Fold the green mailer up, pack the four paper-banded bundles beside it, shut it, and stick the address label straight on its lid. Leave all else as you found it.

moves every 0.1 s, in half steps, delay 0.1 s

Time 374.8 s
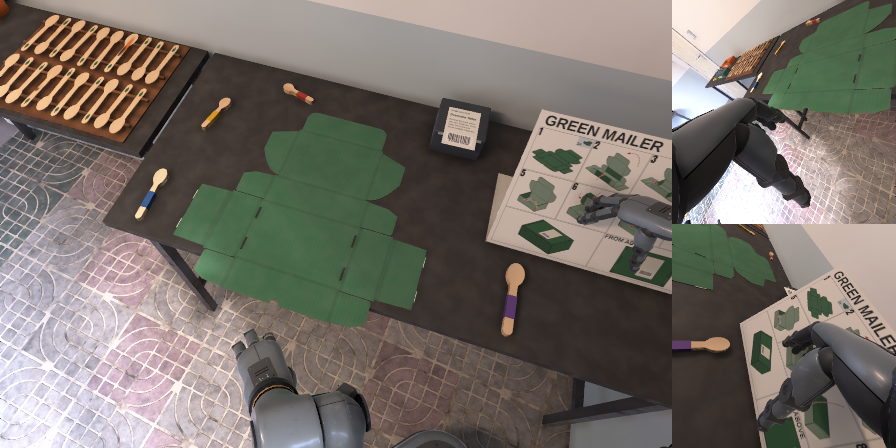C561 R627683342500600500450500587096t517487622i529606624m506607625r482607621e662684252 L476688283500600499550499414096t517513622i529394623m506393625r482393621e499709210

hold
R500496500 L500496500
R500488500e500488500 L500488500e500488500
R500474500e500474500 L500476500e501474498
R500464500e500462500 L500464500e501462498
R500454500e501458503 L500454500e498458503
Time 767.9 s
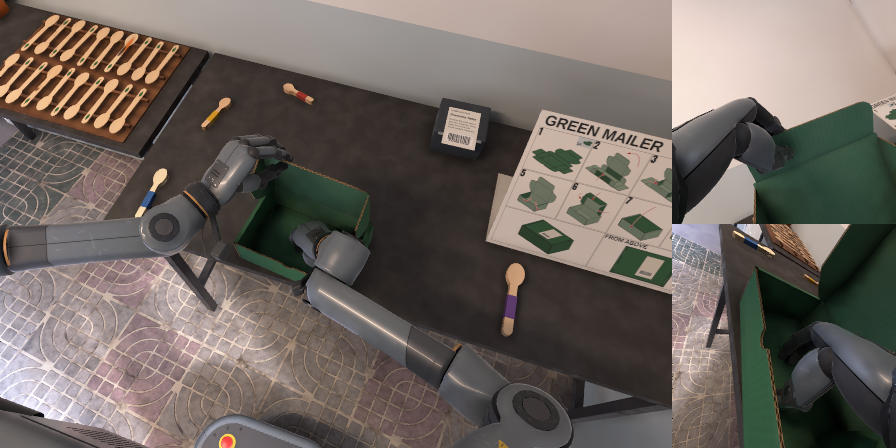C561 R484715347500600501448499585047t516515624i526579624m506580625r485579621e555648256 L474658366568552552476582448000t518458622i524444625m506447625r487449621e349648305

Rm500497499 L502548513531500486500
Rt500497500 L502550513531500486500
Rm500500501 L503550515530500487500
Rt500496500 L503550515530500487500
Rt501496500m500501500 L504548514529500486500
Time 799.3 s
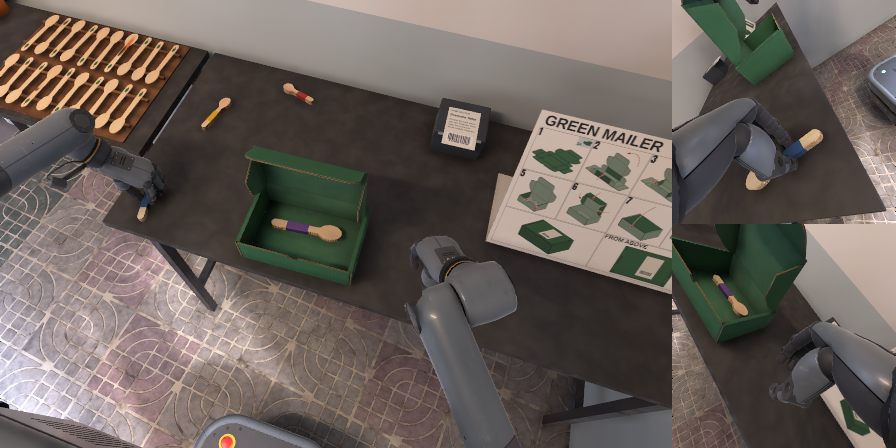C561 R539686326500600500483500599030t516523624i526570625m506570625r485570621e555651210 L390717383499600500400499506009t516473624i524447625m506448624r487448621e349633305

L502480497
L499450497
L499432495
L495452493
L497482494
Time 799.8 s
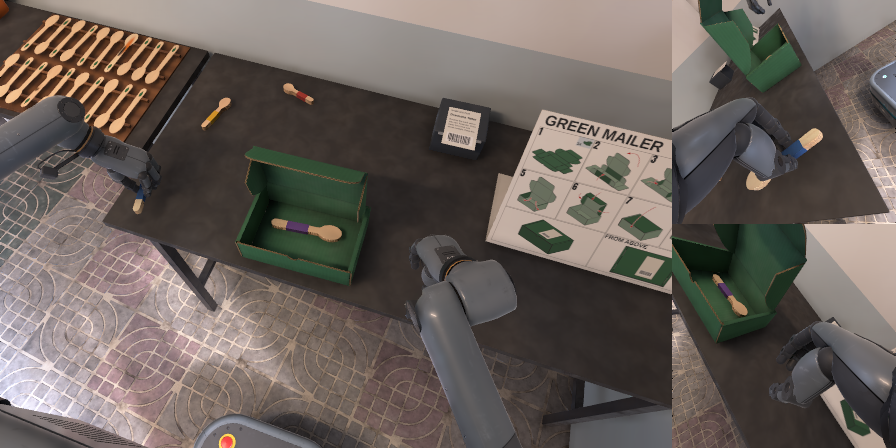C561 R539686326500600500483500599030t516523624i526570625m506570625r485570621e555651209 L390706383500600500400500507009t516473624i524447625m506447625r487448621e344628303

hold
hold
R499502497 L496500495
hold
L506478490501492498500e519496520
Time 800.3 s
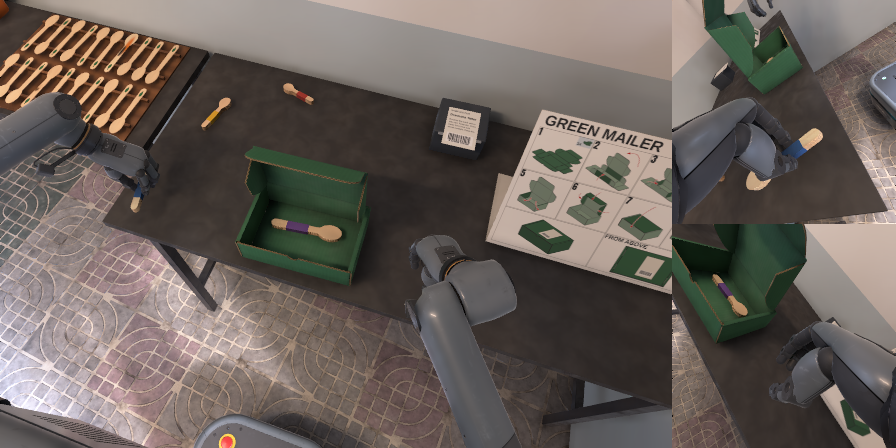C561 R539686326500600500483500599030t516523624i526570625m506570625r485570621e555651209 L390706383500600500400500507009t516473624i524447625m506447625r487448621e344628303

L523442481501480498500
L532424472503472499500
L538436466501468498500
L541458466501466498500
L542482467501464498500t502475492m500506497r500504498
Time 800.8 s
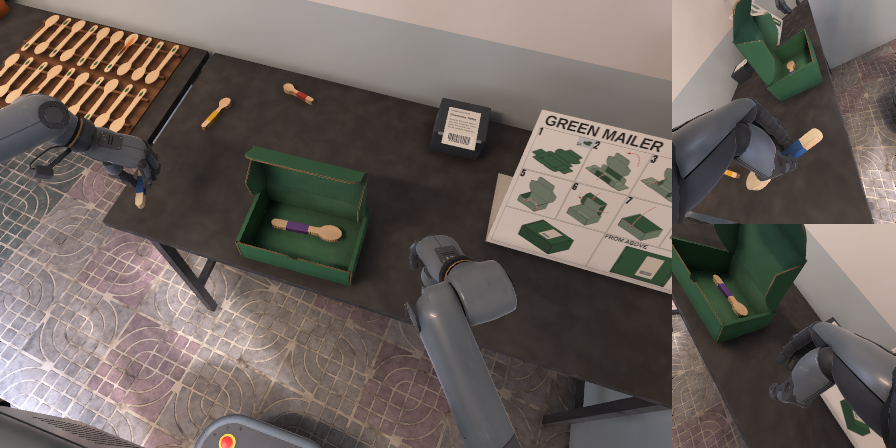C561 R539686326500600500483500599030t516523624i526570625m506570625r485570621e555651210 L398692378501600500401501485009t516472624i524447625m506447625r487448621e336617297

L542496467502462497500
L543498465502462497500
L542496464501464498500
L543496462501464498500
L543496465502462497500
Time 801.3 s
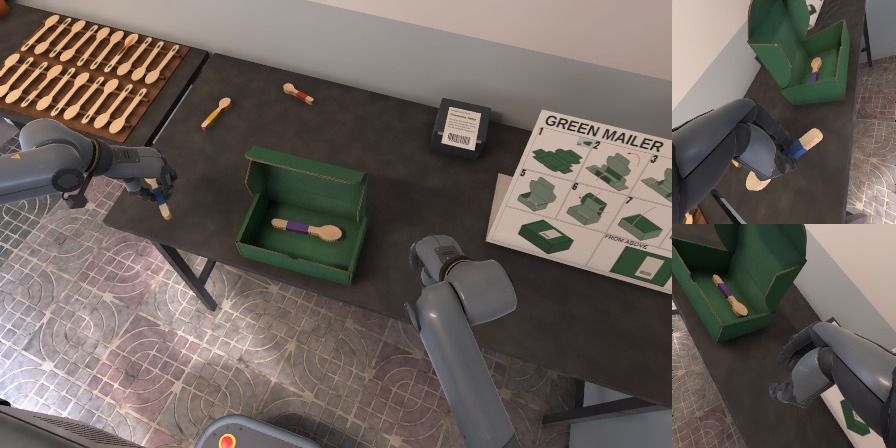C561 R539686326500600500483500599030t516523624i526570625m506570625r485570621e555651210 L410690369501600502412502453009t516473624i524447625m506447624r487449621e331609292

L543496465502462497500
L543498465502462497500
L543498465502462497500
L553498468502464497500e531582522
L570498471503470499500
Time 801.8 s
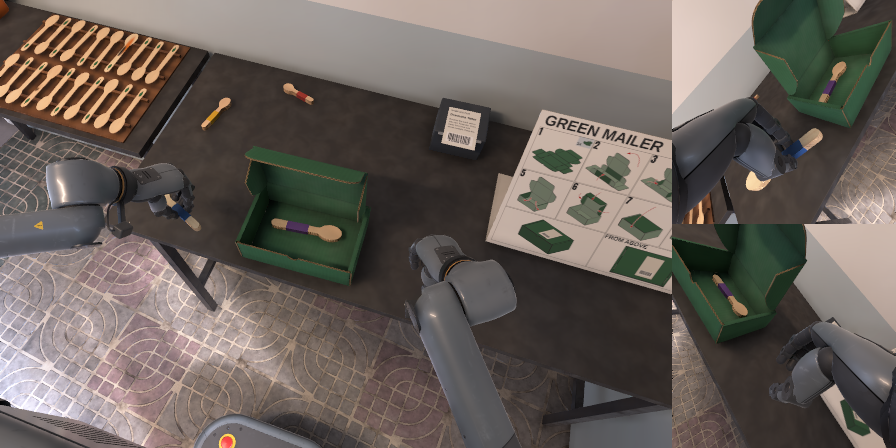C561 R539686326500600500483500599030t516523624i526570625m506570625r485570621e555651210 L423689360503600503433504426009t516473624i524447625m506447624r487449621e330617289

L587500474503476499500
L598504474501478498500
L601506473500478500500
L599504472500478500500
L599504472500480500500e615562552
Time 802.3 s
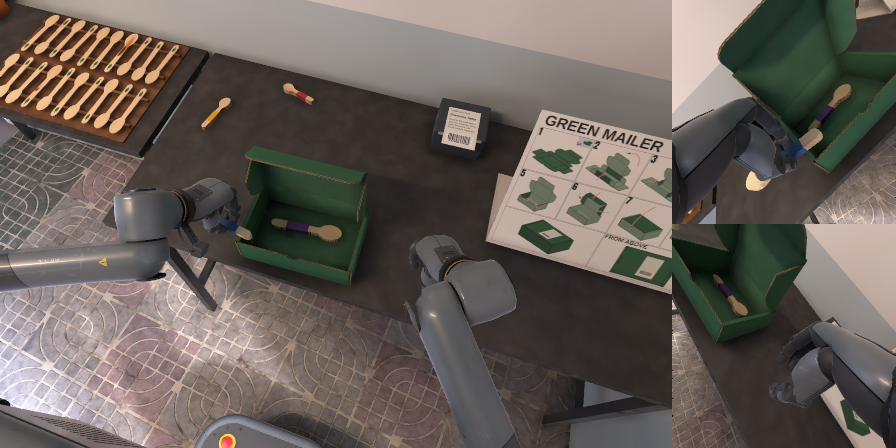C561 R539686326500600500483500599030t516523624i526570625m506570625r485570621e555651210 L448690353503600504452505412009t516473624i524447625m506447624r487449621e344640296

L599506472502480501500e620550548
L599504472502480501500e626542542
L600504470500480500500e629534533
L590516485500482500500e616520523
L567538508500488500500e588508516
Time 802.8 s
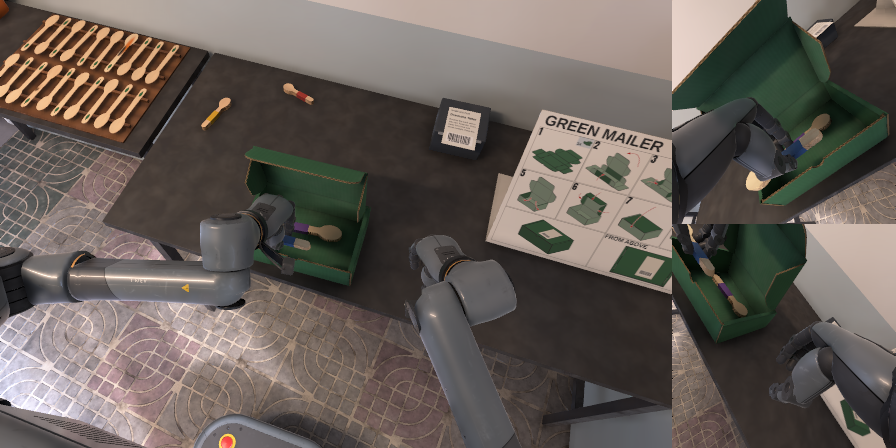C561 R539686326500600500483500599030t516523624i526570625m506570625r485570621e555651210 L476691346502600505470505405009t516473624i524447625m506447624r487449621e373655304

L540558530503494499500
L521570544504498498500
L511572545506500497500
L505570535509500496500
L501560522509500496500
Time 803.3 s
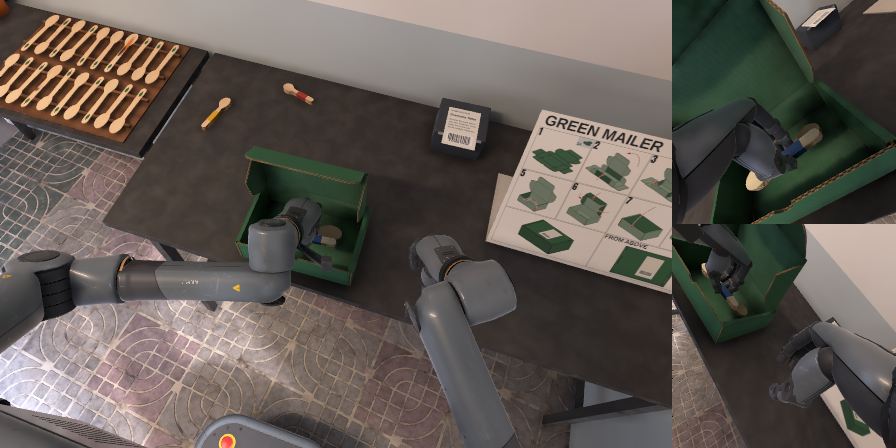C561 R539686326500600500483500599030t516523624i526570625m506570625r485570621e555651209 L485707356502600508474509404009t516473624i524447625m506447624r487449621e387657304

L498550511
L497536505
Le519492511
hold
hold
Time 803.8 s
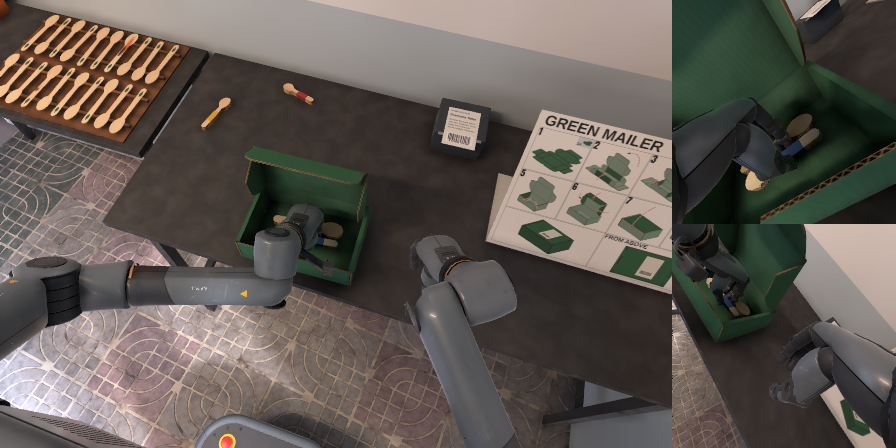C561 R539686326500600500483500599030t516523624i526570625m506570625r485570621e555651210 L485716359503599511475512404009t516472624i524447625m506448624r487449621e389659303

hold
Lt500487497i499507498m500503499r500502499
Lt499500500i500501500m500501500r500501500
Lt500501500i500499500m500499500r500499500
Lt500501500i500499500m500498500r500498500
Lt500502499i500498499m500497499r500497500
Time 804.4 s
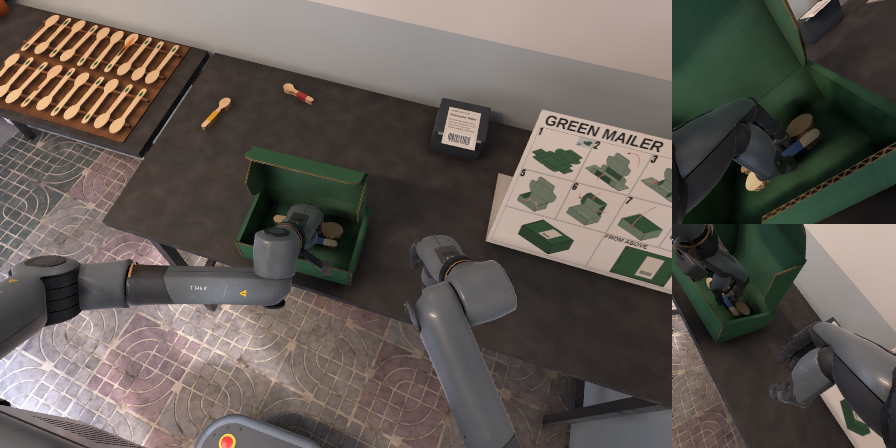C561 R539686326500600500483500599030t516523624i526570625m506570625r485570621e555651210 L485716359503599511475512404012t516474625i524446626m506447625r487448621e388659303

Lt500503500i500497500m500497500r500497500
Lt500507500i501488499m500489500r499492499
Lt501509499i501485499m500485500r499487500
Lt501509499i501489499
Lr499491500
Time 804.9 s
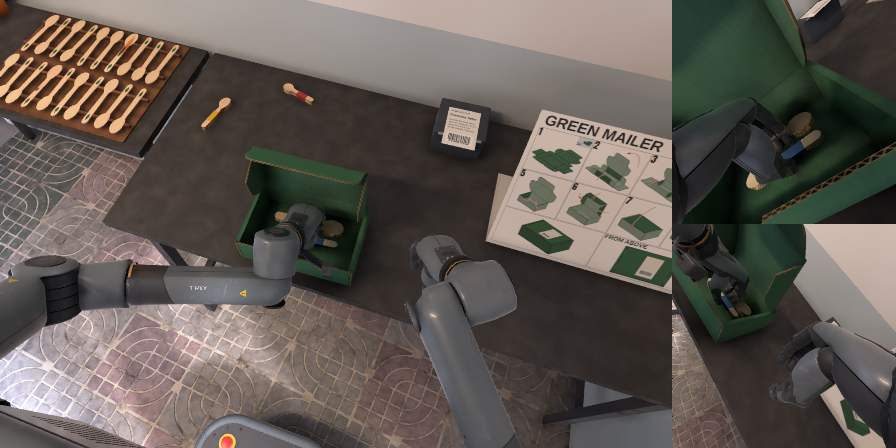C561 R539686326500600500483500599030t516523624i526570625m506570625r485570621e555651210 L485716359503599511475512404027t516479624i525435625m506436624r486439621e388659303

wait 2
Lt500501500
Lt500500501
Lt500499500
Lt500498500
Lt500498500
hold
Lt500498500
Lt500497500
hold
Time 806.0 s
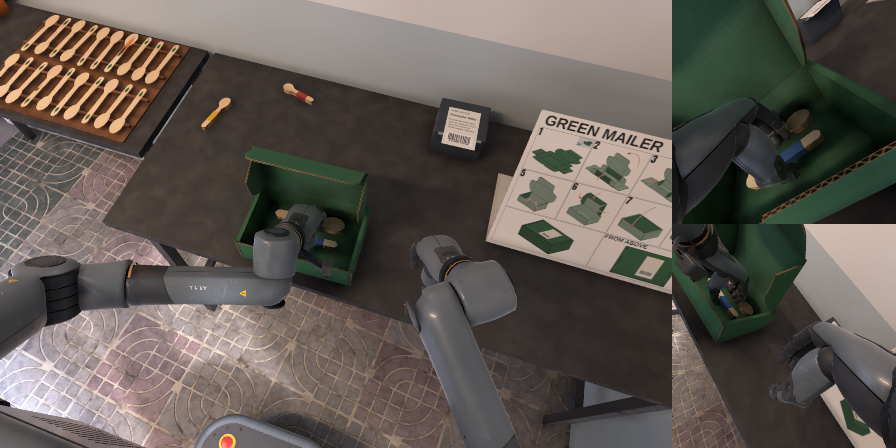C561 R539686326500600500483500599030t516523624i526570625m506570625r485570621e555651210 L485716359503599511475512404036t517482623i526430624m506430624r485430621e388659303

hold
Lt499498501
L494486494
L485458489499500502500
L480434475495502501500
L480420454491500504500t501499499
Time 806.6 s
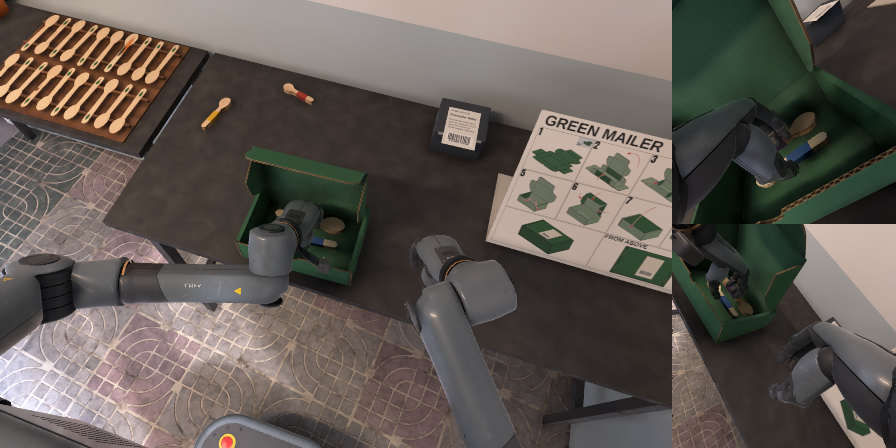C561 R539686326500600500483500599030t516523624i526570625m506570625r485570621e555651210 L483710358503599510474511404033t516479624i526430624m506430624r485430621e386658303

L480420442491500504500t501498499e494484515
L475426439495500501500e489486512
L451446460497494501500e475490504
L421476494499488502500e454490496
L400494517499484502500e440486491
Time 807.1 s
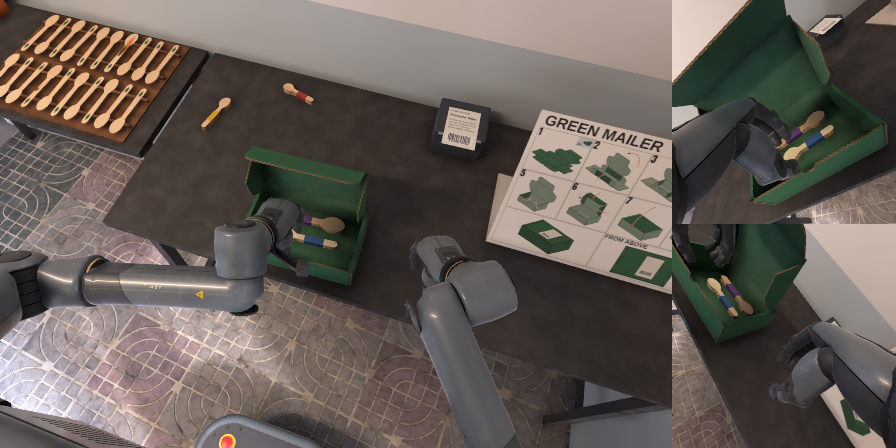C561 R539686326500600500483500599030t516523624i526570625m506570625r485570621e555651210 L474691346502600505477506403031t517477623i526430624m506429624r485430621e378656304

L393498526499484502500e436482486
L394498524499484502500e439478486
L396498523500484500500e443476483
L396498523500484500500e445474482
L395496525501482503500e450472483
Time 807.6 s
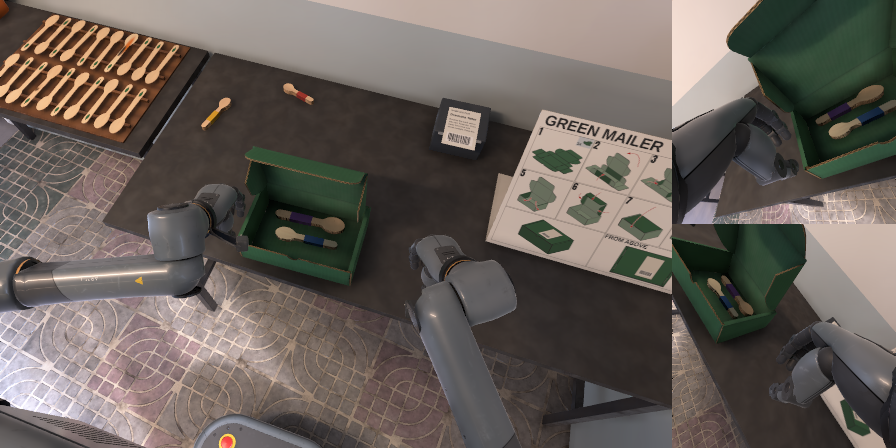C561 R539686326500600500483500599030t516523624i526570625m506570625r485570621e555651210 L445690354501600505492505400031t517477623i526430624m506429624r485430621e356652297

L399498527501482503500e460472486
L405498533500480500500e470474492
L422498543498474499500
R502502497 L445496559497468501500
L463496573497464501500
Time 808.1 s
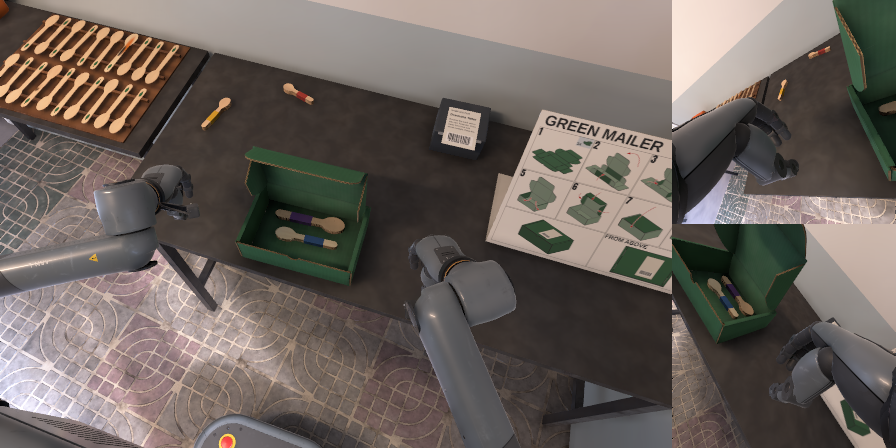C561 R538686326500600500483500599030t516523624i526570625m506570625r485570621e555651210 L421689365500600504513504401031t517477623i526430624m506429624r485430621e342644290

L469496577498462499500
L469496574498462499500
L467494573498462499500
L467498573498462499500e569498561
L467506573500464500500
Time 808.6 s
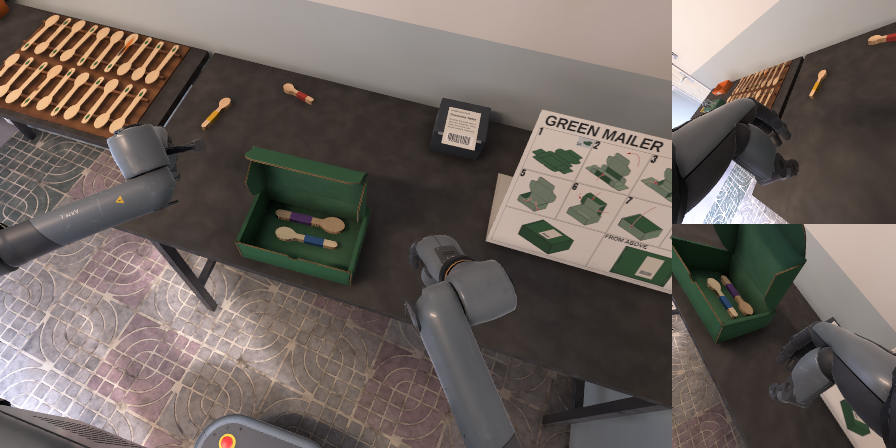C561 R539686326500600500483500599030t516523624i526570625m506570625r485570621e555651210 L412688386500600501547501412031t517477623i526430624m506429624r485430621e352646299

L467516573500464500500
L470524573498462499500
L476520553498470499500
L488510521
L496502500502498501500
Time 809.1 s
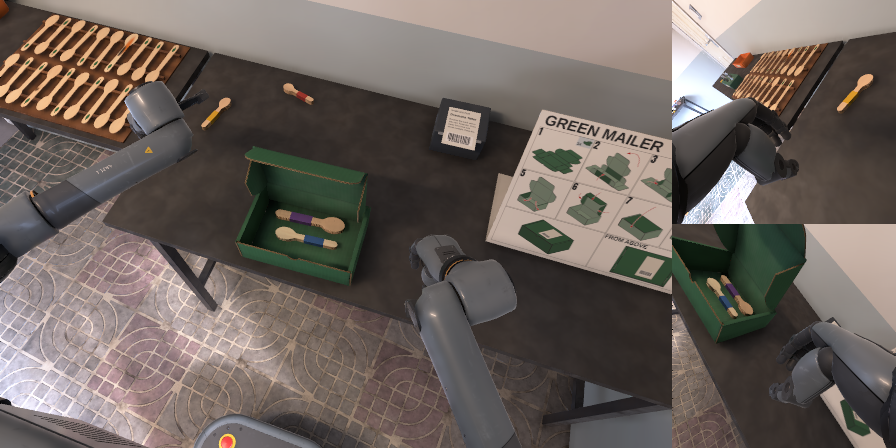C561 R539686326500600500483500599030t516523624i526570625m506570625r485570621e555651210 L405692405500600499572499430031t517477623i526430624m506429624r485430621e366645309

hold
hold
hold
hold
L502502497
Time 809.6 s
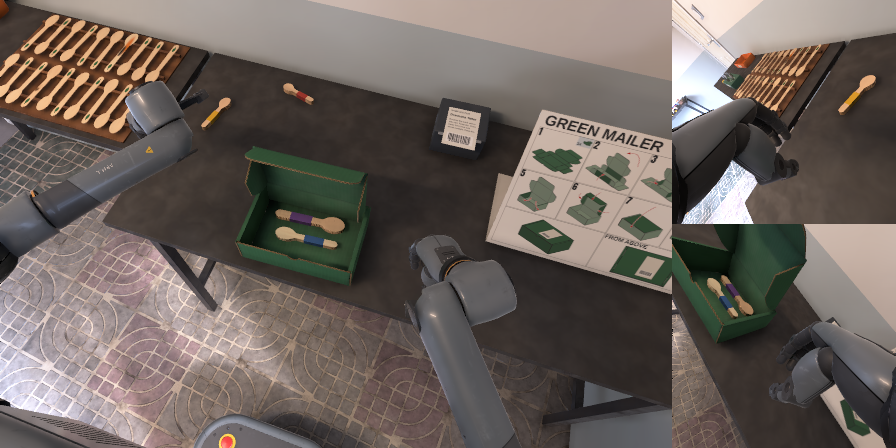C561 R539686326500600500483500599030t516523624i526570625m506570625r485570621e555651210 L405692405500600500572500430031t517477623i526430624m506429624r485430621e366645309

L502502497
hold
hold
B503500500
B511500500
B524500501
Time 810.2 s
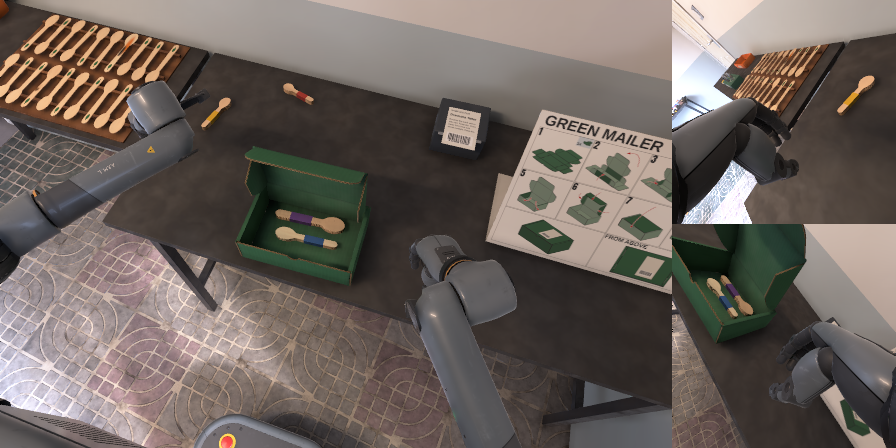C561 R539686326500600500483500599030t516523624i526570625m506570625r485570621e555651210 L405692405500600500571500430031t517477623i526430624m506429624r485430621e367645310

B537500503
B546501507
B553501510
B557502509
B556502506
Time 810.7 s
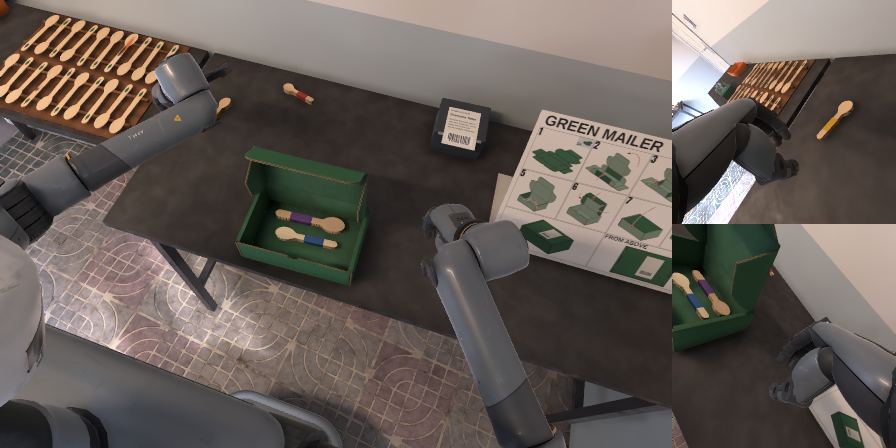C561 R547687345500600500484500599030t516523624i526570625m506570625r485570621e561651228 L414692425500600500571500429031t517477623i526430624m506429624r485430621e375645330

B551502504
B543501501
L500498493 B532501500
R500498493500500500500 B519501501
hold
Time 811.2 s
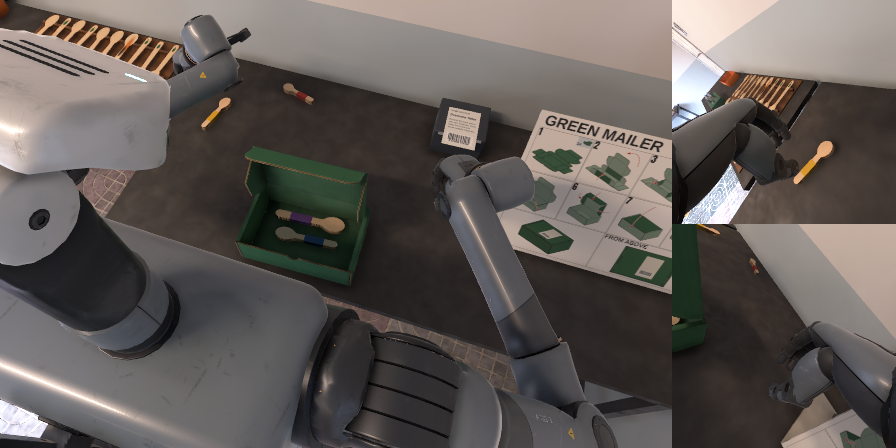C561 R554687369500600500483500599030t516523624i526570625m506570625r485570621e570651254 L420692448500600500572500430031t517477623i526430624m506429624r485430621e382645353

hold
hold
hold
L503506506
hold
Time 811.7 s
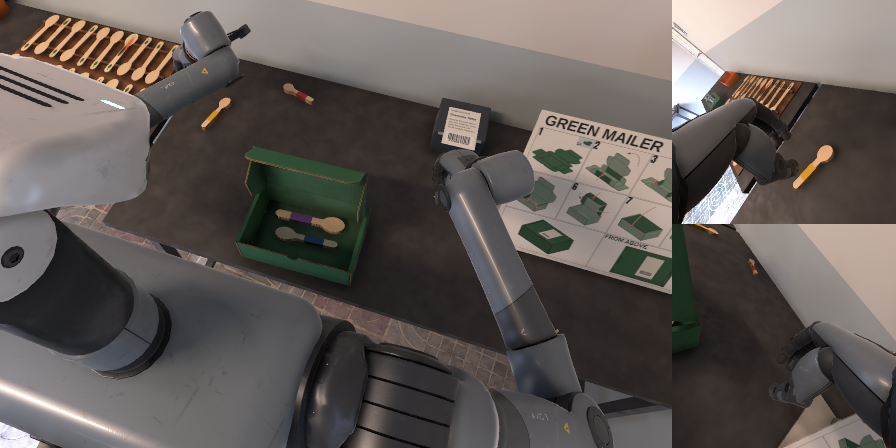C561 R554687372500600500483500598030t516523624i526570625m506570625r485570621e570651260 L420693450500600499572500430031t517477623i526430624m506429624r485430621e386644357

hold
hold
hold
hold
L495540497500488500500t500505500i501494500m500495500r499494500 B500500500
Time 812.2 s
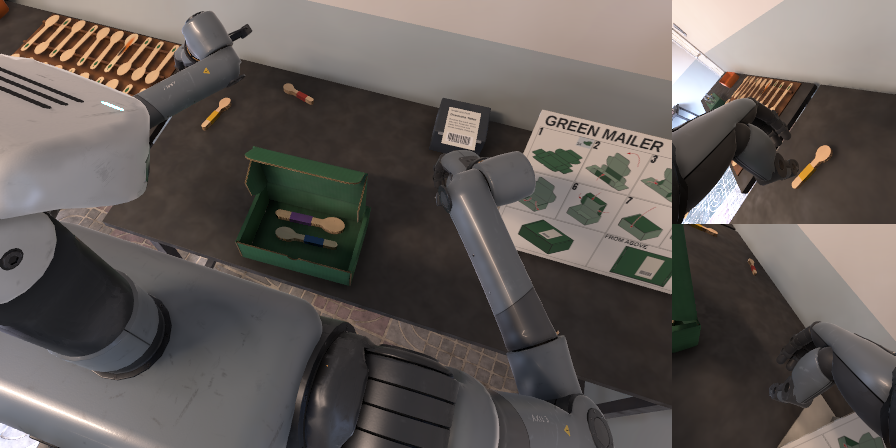C561 R554687371500600500483500599030t516523624i526570625m506570625r485570621e570651259 L420692450500600500572500430031t517477623i526430624m506429624r485430621e387644357

L489580491500478500500t500509500i501491500m500491500r499491500
L489594491500480500500
L493588496500488500500
L497572498500494500500
L500554500
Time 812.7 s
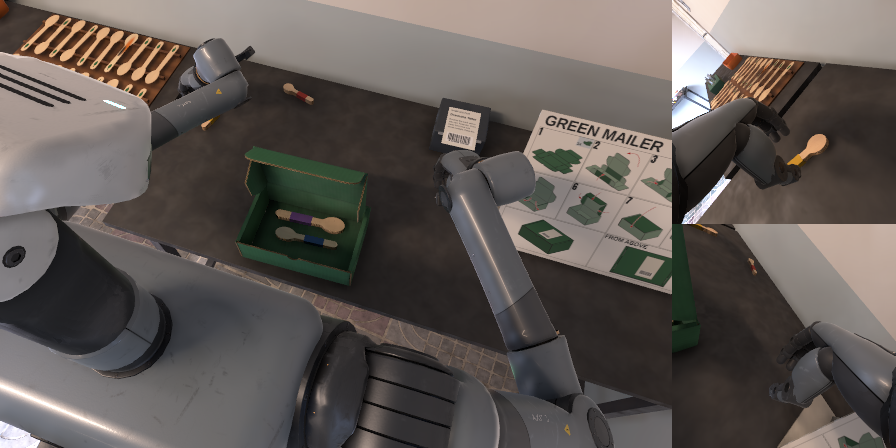C561 R554687371500600500483500599030t516523624i526570625m506570625r485570621e570651259 L418710448500600499580500440048t517485623i526421624m506421624r485421621e393649355

L500528500
hold
hold
Li500500501
Lt500497501i500502501m500502501r500502500
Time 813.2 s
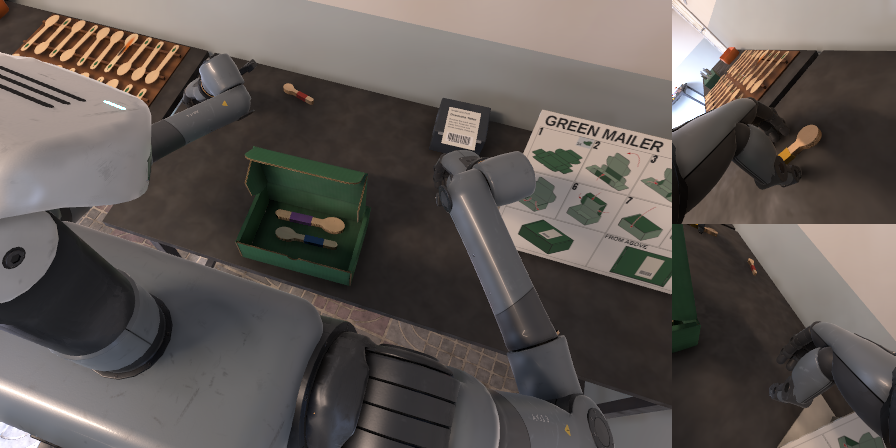C561 R554687371500600500483500599030t516523624i526570625m506570625r485570621e570651259 L418717448500600500581500441049t517486623i526421624m506421624r485421621e397651355

Lt500495500i500505500m500504500r500505500
L500504500500500500500t500495500i499505500m500505500
Lt500495500i499506500m500505500r500505500
L499504497i500505500m500505500r500504500
Lt500496500i499506500m500505500r500504500
Lt500495500i499506500m500505500r500504500
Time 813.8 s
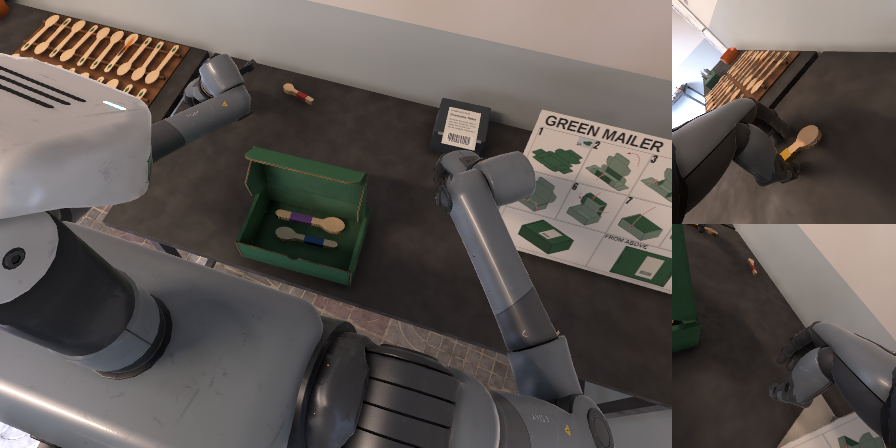C561 R554687371500600500483500599030t516523624i526570625m506570625r485570621e570651259 L418717448500600500581500441037t517480624i526427625m506428624r485428621e396651355

Li499506500m500505500r500504500
Lt500495500i499507500m500505500r500504500
Lt500495500i499507499m500505500r500504500
Lt500494500i499508499m500505500r500504500
Lt500494499i499507499m500505500r500504500
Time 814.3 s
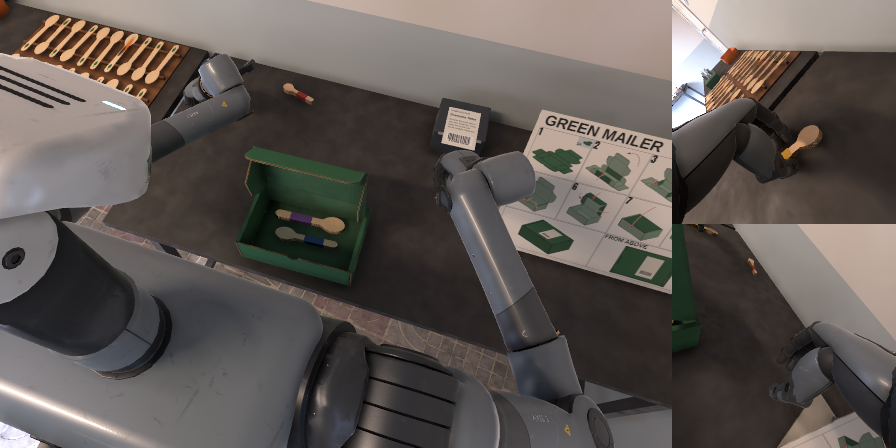C561 R554687371500600500483500599030t516523624i526570625m506570625r485570621e570651259 L418717448500600501581500441025t517476624i525435625m506435624r486434621e396651355

Lt500494500m500505500r500504500
Lt500494499i500504500m500505500r500504500
Lt500494500i500504500m500505500r500504500
Lt500493499i500504500m500505500r500504500
Lt500498500i500499500m500505500r500504500
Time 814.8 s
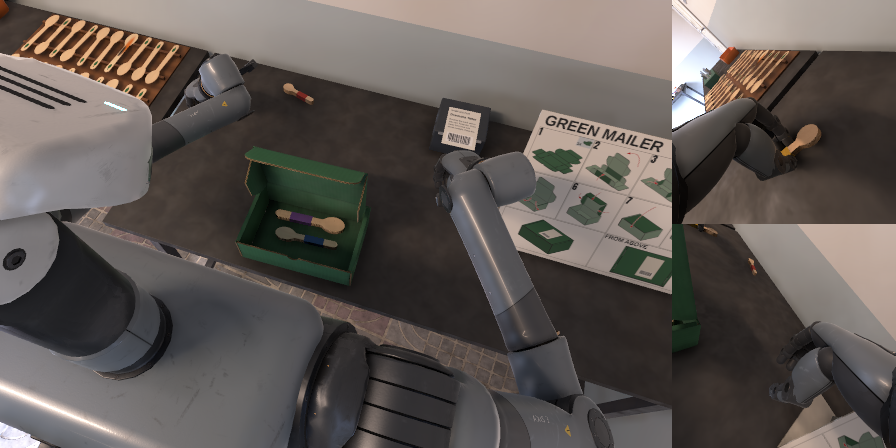C561 R554687371500600500483500599030t516523624i526570625m506570625r485570621e570651259 L418717448500600500581500441012t517471624i524443625m506443625r486440621e396651355

Lt500496499i500501500m500501500r501506500
Lt501489497i500505498m500501498r501507500
Lt502481495i499509497m500503498
Lt502477492i499511495m500505497r500503499
Lt502478493i499511496r500503499
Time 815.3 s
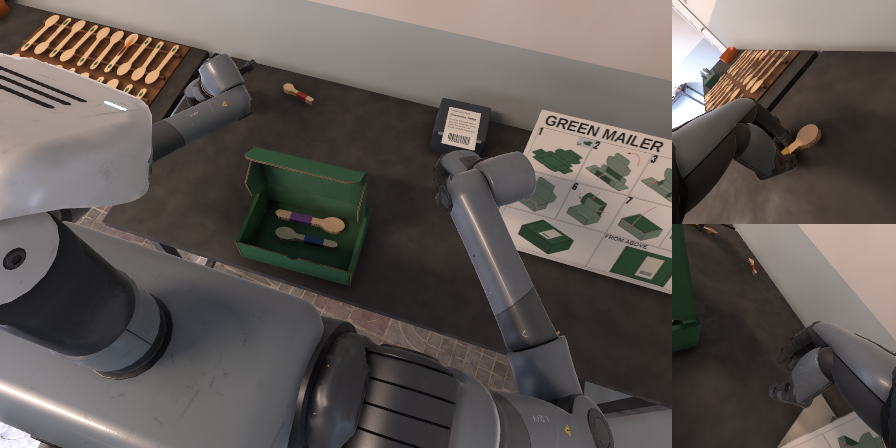C561 R554687371500600500483500599030t516523624i526570625m506570625r485570621e570651259 L418717448500600500581500441009t517470624i524444624m506445624r487447621e396651355

Lm500506498
hold
Lr500504498
L497500501
L497482501
L500458500e481488505
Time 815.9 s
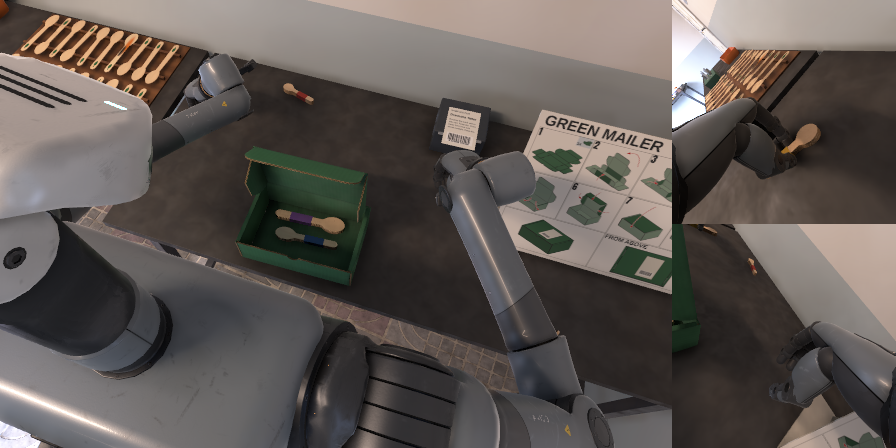C561 R554687371500600500483500599030t516523624i526570625m506570625r485570621e570651259 L418717448500600500581500441008t517469624i524444625m506446625r487448621e396651355

L500428500e473480507
L498406499e472478509
L498396499e473476510
L500402500e481476510
L500440500e491484508
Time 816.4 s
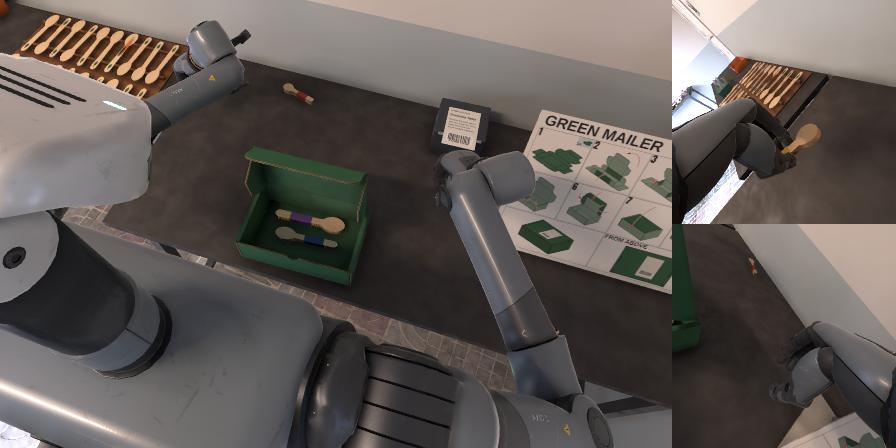C561 R554687371500600500483500599030t516523624i526570625m506570625r485570621e570651259 L418695448500600501581500441008t517469624i524444625m506446625r487448621e389646357

L500478500
hold
hold
hold
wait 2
L500498500
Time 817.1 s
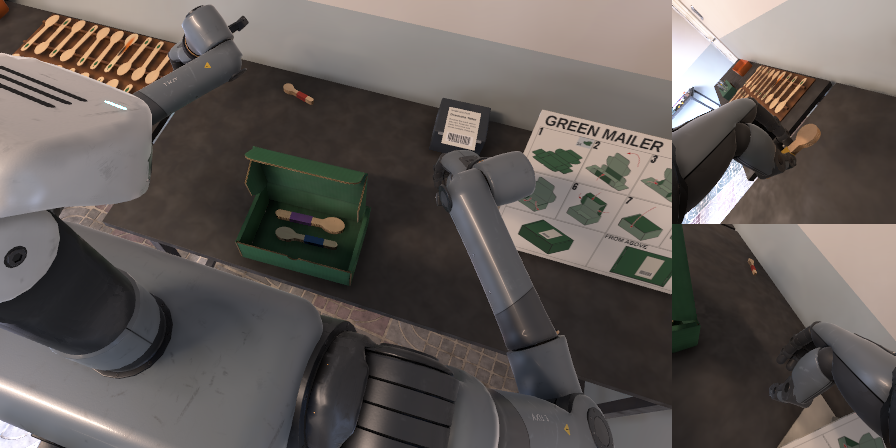C561 R554687371500600500483500599030t516523624i526570625m506570625r485570621e570651259 L418690448500600500581500441008t517469624i524444625m506446625r487448621e388644358

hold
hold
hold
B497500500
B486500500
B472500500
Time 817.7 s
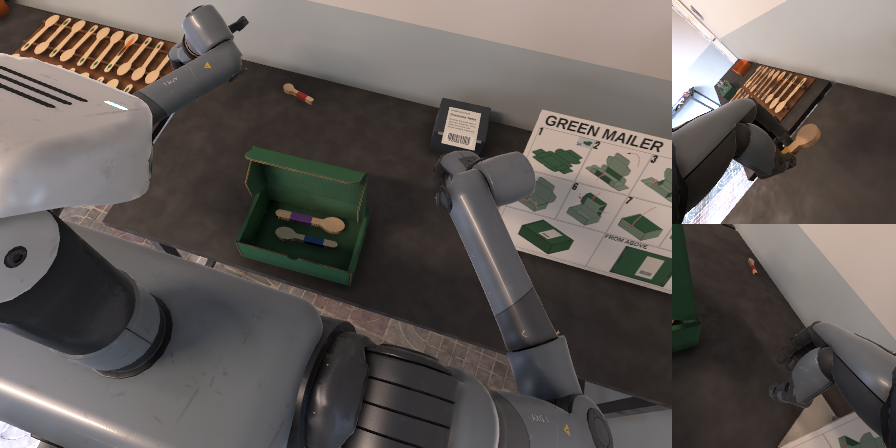C561 R554687370500600500483500599030t516523624i526570625m506570625r485570621e570651259 L418690448500600500581500441008t517469624i524444625m506446625r487448621e388644357

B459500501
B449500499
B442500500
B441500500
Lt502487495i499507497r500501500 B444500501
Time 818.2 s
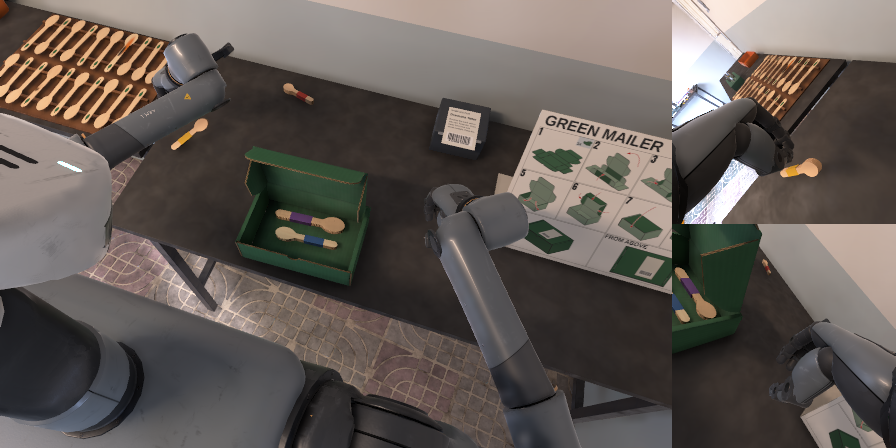C561 R547687348500600499483501599030t516523624i526570625m506570625r485570621e563651232 L410691426499600499581500441000t517458621i524449623m506449623r487451620e376645333

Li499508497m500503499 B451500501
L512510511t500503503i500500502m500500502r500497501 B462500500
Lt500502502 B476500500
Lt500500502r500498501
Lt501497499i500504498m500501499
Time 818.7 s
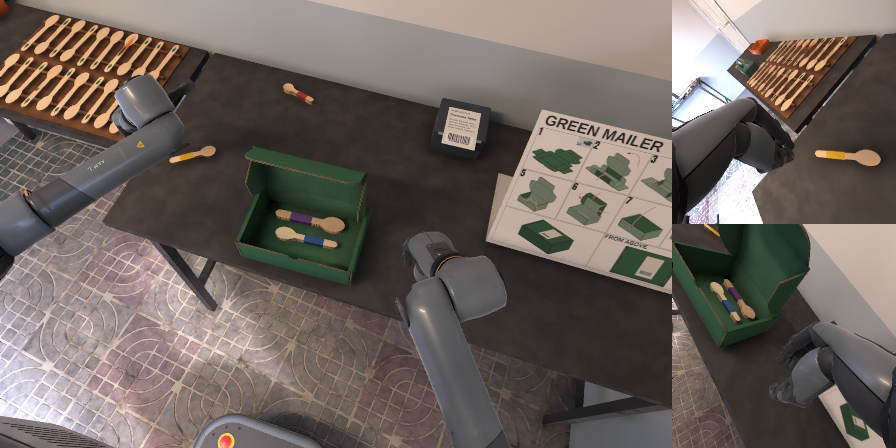C561 R535685327502600500482500598030t516523624i526570625m506570625r485570621e556651212 L398690403501600500581499442000t516460623i524448625m506449625r487449620e370645311

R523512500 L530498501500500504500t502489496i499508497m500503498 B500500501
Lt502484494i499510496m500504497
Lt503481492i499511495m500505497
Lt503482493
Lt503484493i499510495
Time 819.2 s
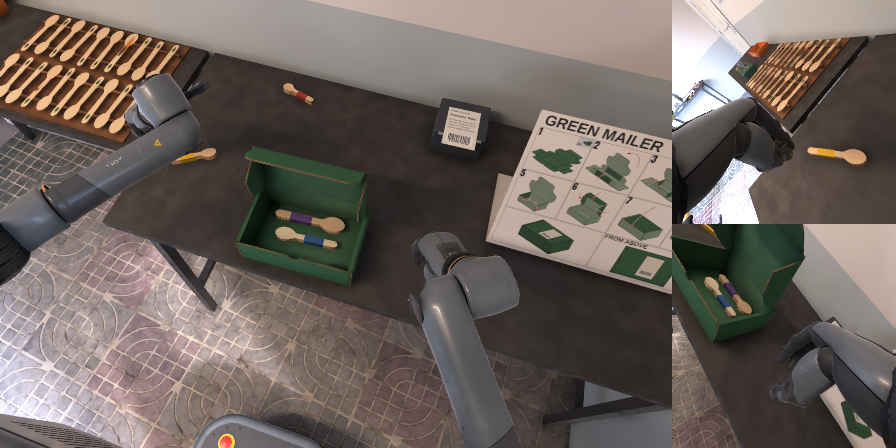C561 R541688328499600500482500598030t516523624i526570625m506570625r485570621e556651212 L405690405498600499581501442000t516457622i524449625m506450624r487448621e374644313

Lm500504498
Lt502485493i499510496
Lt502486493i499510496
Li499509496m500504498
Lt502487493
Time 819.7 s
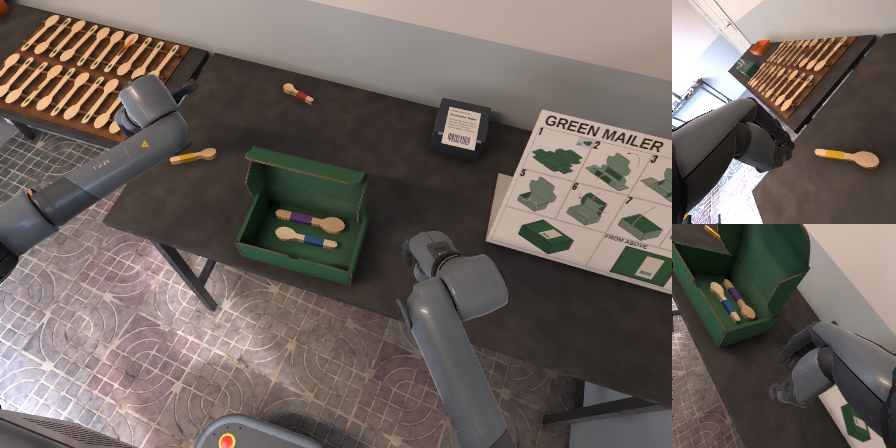C561 R536685327501600500482500598030t516523624i526570625m506570625r485570621e555651212 L399690403500600500582500442000t516457622i524449625m506450624r487448621e368645310

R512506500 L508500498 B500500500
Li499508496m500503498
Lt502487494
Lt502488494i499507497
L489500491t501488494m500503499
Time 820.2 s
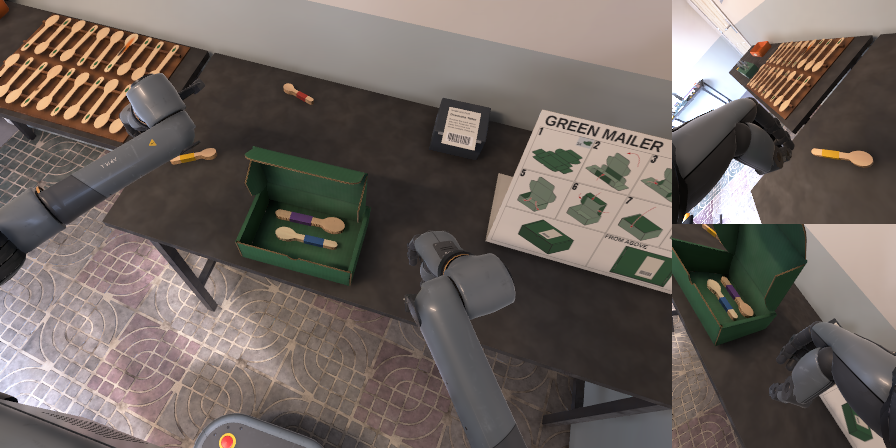C561 R538686328500600500482500598030t516523624i526570625m506570625r485570621e556651212 L401689404499600500581501442000t516457621i524449624m506450624r487448621e368645310

L502504497500504500500t501490494i500506497m500502499r500499500
L512516507500518500500t500502499i500495501m500492502r499492501
L514524515500532500500t499520502i502478503m500482503r498482501
L512528516500538500500t499530502i502474502m500471503r498480500
L510528515501538498500t500526502i502478500m500480500r499487499
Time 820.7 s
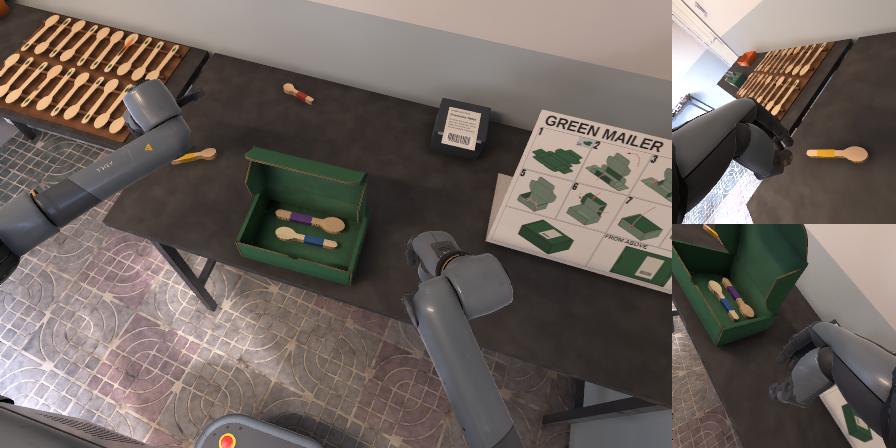C561 R537686328500600500482500598030t516523624i526570625m506570625r485570621e555651212 L402693406499600499571500429014t515467621i525436626m506437626r486436622e366645309

L510528515501538498500t501513500r499490499
L512526516501538498500t501504500i500497499
L513528517501538498500t501500501
L513530514501538498500i500501500m500500499
R500502496 L509534512502534501500t501499501i500501500
